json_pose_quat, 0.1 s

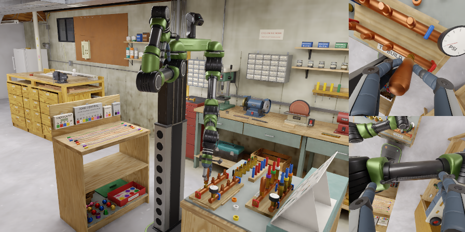R 143 -381 1643, 0 1 -100, 39 -92 0, 126, tips 0 -75 146, 12 74 147, -12 74 147. L 391 -281 1000, -7 20 -98, 33 -92 -21, 21, tips 0 20 145, 12 -18 146, -12 -19 146. Base. Camera 1115 -1465 1733, -61 74 -27, 77 64 3
{"right": {"position": [0.143, -0.381, 1.643], "rotation": [0.002, -0.980, -0.197, -0.001], "gripper": 0.126, "thumb": [0.000, -0.075, 0.146], "index": [0.012, 0.074, 0.147], "middle": [-0.012, 0.074, 0.147]}, "left": {"position": [0.391, -0.281, 1.000], "rotation": [0.104, -0.980, -0.171, 0.019], "gripper": 0.021, "thumb": [0.000, 0.020, 0.145], "index": [0.012, -0.018, 0.146], "middle": [-0.012, -0.019, 0.146]}, "base": [0.000, 0.000, 0.000]}

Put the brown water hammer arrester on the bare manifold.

{"left": {"position": [0.391, -0.280, 0.990], "gripper": 0.006, "thumb": [0.000, 0.000, 0.137], "index": [0.012, -0.002, 0.141], "middle": [-0.012, -0.003, 0.140]}}
